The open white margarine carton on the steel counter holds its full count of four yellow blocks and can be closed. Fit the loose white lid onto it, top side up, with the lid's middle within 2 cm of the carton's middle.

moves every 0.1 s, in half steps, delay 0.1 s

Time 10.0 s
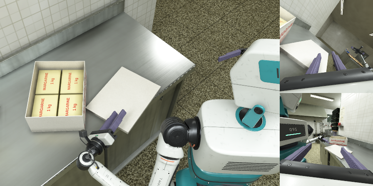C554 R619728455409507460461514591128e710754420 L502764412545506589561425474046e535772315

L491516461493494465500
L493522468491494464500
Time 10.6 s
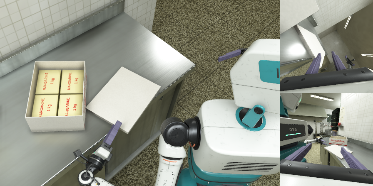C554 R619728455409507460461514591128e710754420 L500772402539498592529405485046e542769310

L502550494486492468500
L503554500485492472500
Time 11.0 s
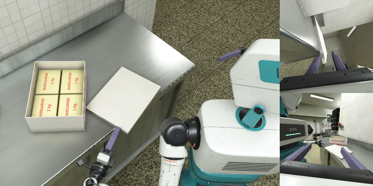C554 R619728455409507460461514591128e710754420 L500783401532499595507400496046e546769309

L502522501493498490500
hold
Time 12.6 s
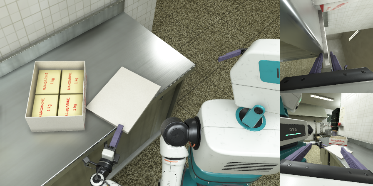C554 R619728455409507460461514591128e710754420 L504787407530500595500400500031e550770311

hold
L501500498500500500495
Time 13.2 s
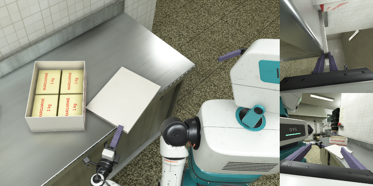C554 R619728455409507460461514591128e710754420 L504787407530500595500400500016e550770311

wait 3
L510478510500504500500e502500501
L522452521500506500505
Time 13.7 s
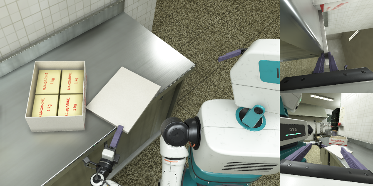C554 R619728455409507460461514591128e710754420 L504786407530500595500400500016e550770311

L532430530501508498500
L533416536502508497500
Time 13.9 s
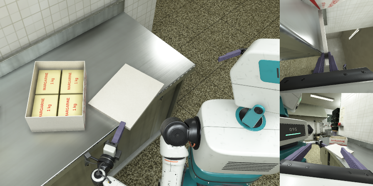C554 R619728455409507460461514591128e710754420 L507780410533501595500400501016e550769310

L529406542502508497500
L519402543504508498500
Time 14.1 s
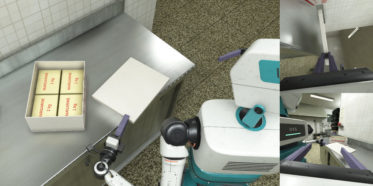C554 R619728455409507460461514591128e710754420 L511770414536500593499400501016e549768309

L499404543504506498500
L477408543502502497500
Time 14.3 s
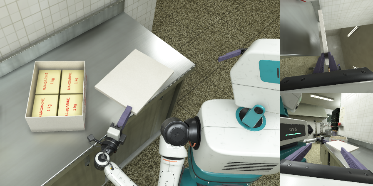C554 R619728455409507460461514591128e710754420 L512759419538500592499400500016e545766308

L447424533502496497500
L419442521503488495500
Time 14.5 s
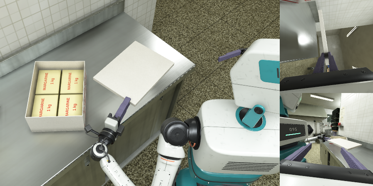C554 R619728455409507460461514591128e710754420 L509750424539499592498400500016e536765308

L401464505503482495500
L394482494502478497500
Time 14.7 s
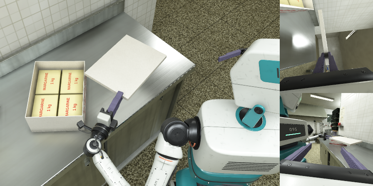C554 R619728455409507460461514591128e710754420 L499744425534498594496400499016e529764310

L393496481502474497500
L398504472502470497500
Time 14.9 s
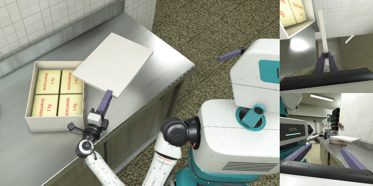C554 R619728455409507460461514591128e710754420 L487743424526497597495400499016e525763311

L402510462501466498500
L405512455501464498500
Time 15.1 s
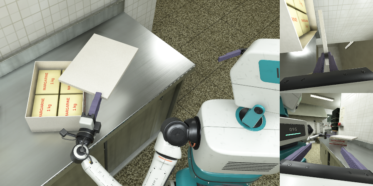C554 R619728455409507460461514591128e710754420 L476744420514496599494400497016e525763311

L415512447501464498500e535512495
L427512444501462498500e542512496
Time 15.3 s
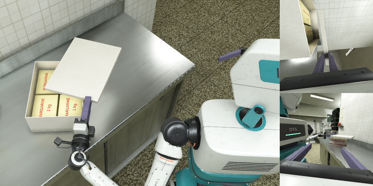C554 R619728455409507460461514591128e710754420 L466745415501496600494400496016e527764310

L439508444501464498500
L452504446501466498500
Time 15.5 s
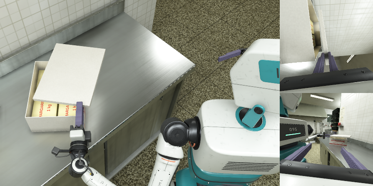C554 R619728455409507460461514591128e710754420 L459747409486496599493400495016e532765309

L467502457503474500500
L482500470503482500500
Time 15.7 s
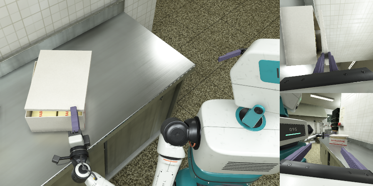C554 R619728455409507460461514591128e710754420 L454747403474496597493400494016e537765308

L492500484
hold
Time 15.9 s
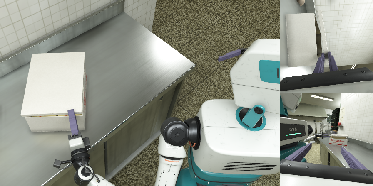C554 R619728455409507460461514591128e710754420 L452747400469496595493400493016e540765307

hold
hold
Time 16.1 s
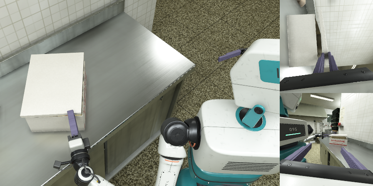C554 R619728455409507460461514591128e710754420 L452747400469496595494400493016e541765307

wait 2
L500500503
hold
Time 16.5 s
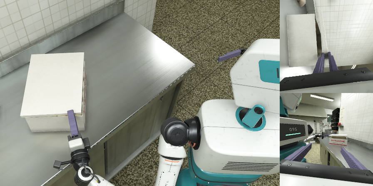C554 R619728455409507460461514591128e710754420 L452747400469496595493400493016e541765307

hold
hold
L501518498502498501500
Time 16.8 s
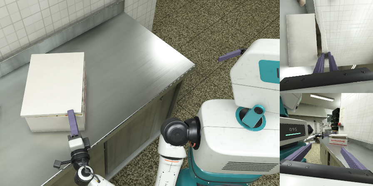C554 R619728455409507460461514591128e710754420 L452747400469496595493400493016e541765307

L501534498
L504532498503498500500
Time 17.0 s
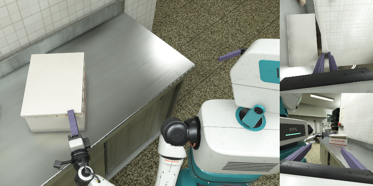C554 R619728455409507460461514591128e710754420 L452749400469495595494400493016e541766308

L506520499502498501500
L507514500499500504500
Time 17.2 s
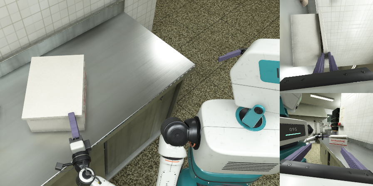C554 R619728455409507460461514591128e710754420 L453752400468495595494401492016e543768309

L504512501500500507500
L503514500500500507500
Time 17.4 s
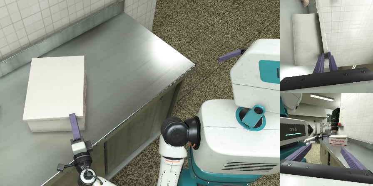C554 R619728455409507460461514591128e710754420 L453754400468494595495400492016e545769310

L500514500500500507500
L498514499497500505500
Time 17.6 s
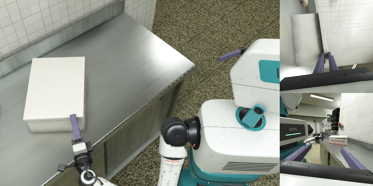C554 R619728455409507460461514591128e710754420 L454755400468493594498400492016e545770311

L498514499
L500508500499500502500
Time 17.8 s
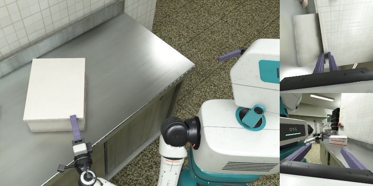C554 R619728455409507460461514591128e710754420 L453757400468494595500400494016e546771312

hold
hold
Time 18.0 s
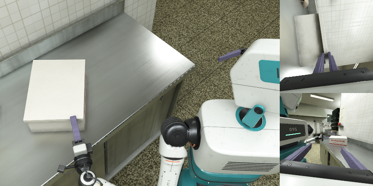C554 R619728455409507460461514591128e710754420 L453758400468495595500400494016e546771312

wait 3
L498498499
hold
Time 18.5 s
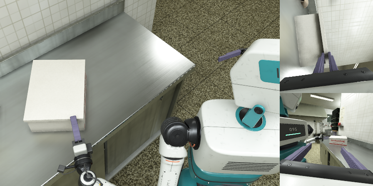C554 R619728455409507460461514591128e710754420 L453758400468495595500400494016e546771312

hold
hold
L500500500500500500518
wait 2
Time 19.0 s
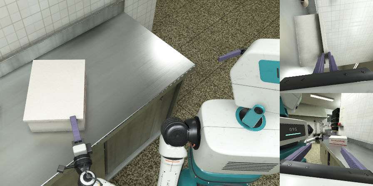C554 R619728455409507460461514591128e710754420 L453758400468495595500400495016e545771312

hold
hold
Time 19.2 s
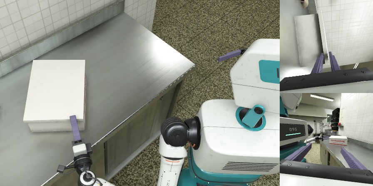C554 R619728455409507460461514591128e710754420 L453758400468495595500400495034e545771312

hold
L501500491
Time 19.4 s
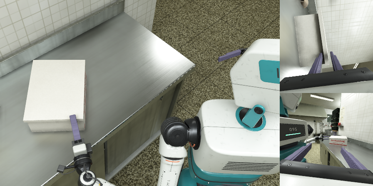C554 R619728455409507460461514591128e710754420 L453758400468495595500400494034e545771312

L503498478
L497488473
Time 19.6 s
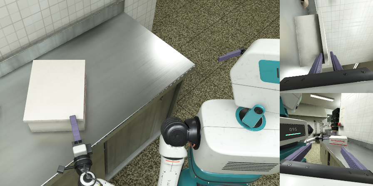C554 R619728455409507460461514591128e710754420 L453758399468494595500400494034e546771312

L487476481
L480474493
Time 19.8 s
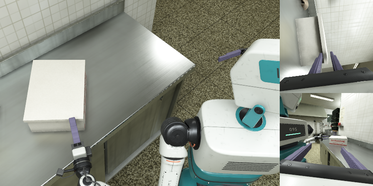C554 R619728455409507460461514591128e710754420 L453756396468495595500400494034e546770311

L475480504
L476488513
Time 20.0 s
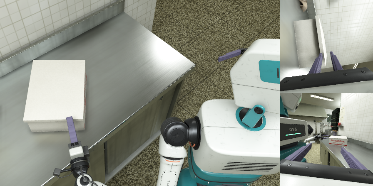C554 R619728455409507460461514591128e710754420 L450753395468495595500400494034e544769310

L487496518
L494500518
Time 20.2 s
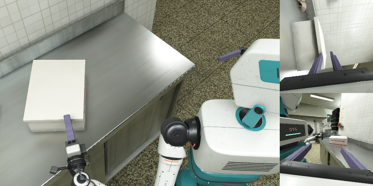C554 R619728455409507460461514591128e710754420 L448752397469495595500400494034e540768310

L498500516
L500500510
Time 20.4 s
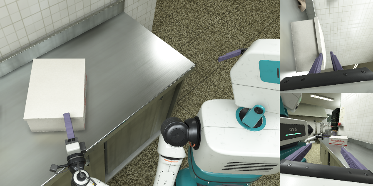C554 R619728455409507460461514591128e710754420 L448752399468495595500400494034e539768310

hold
hold
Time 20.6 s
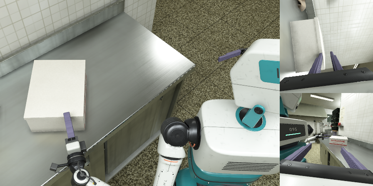C554 R619728455409507460461514591128e710754420 L448752399468495595500400494034e539768310

L502490477500500500540
L504480449500500500540
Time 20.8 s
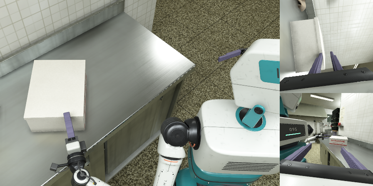C554 R619728455409507460461514591128e710754420 L448752399468495595500400495034e539768310

L506464429500500500540
L507454424500500500540
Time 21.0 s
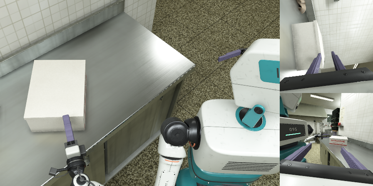C554 R619728455409507460461514591128e710754420 L448749392468495595500400495055e541767308

L505458437502500501540
L504468456502500501540
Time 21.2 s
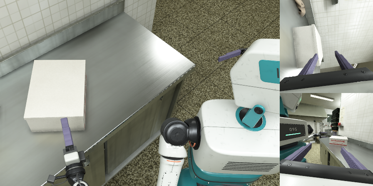C554 R619728455409507460461514591128e710754420 L449744384468495595500400495085e543763305

L502484477500500500533
hold
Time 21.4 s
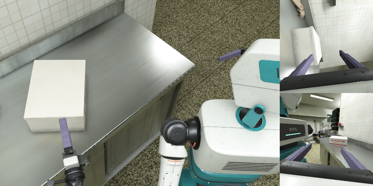C554 R619728455409507460461514591128e710754420 L450741380468495595501400495124e544761304

hold
L499500502
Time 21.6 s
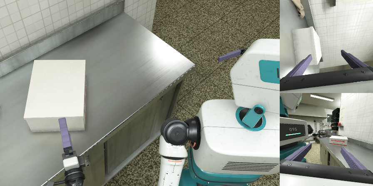C554 R619728455409507460461514591128e710754420 L450741380468495595501400495128e544761303

hold
hold
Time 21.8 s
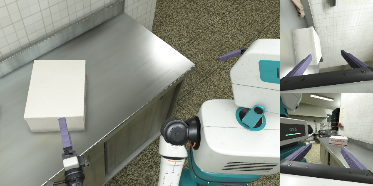C554 R619728455409507460461514591128e710754420 L450741380468495595501400495128e544761303

hold
hold
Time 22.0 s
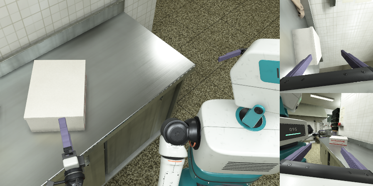C554 R619728455409507460461514591128e710754420 L450741380468495595501400495128e544761303

hold
hold
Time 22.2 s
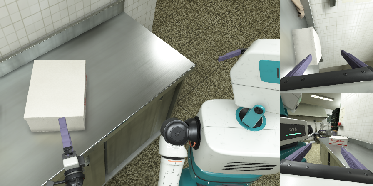C554 R619728455409507460461514591128e710754420 L450741380468495595501400495128e544761303

done
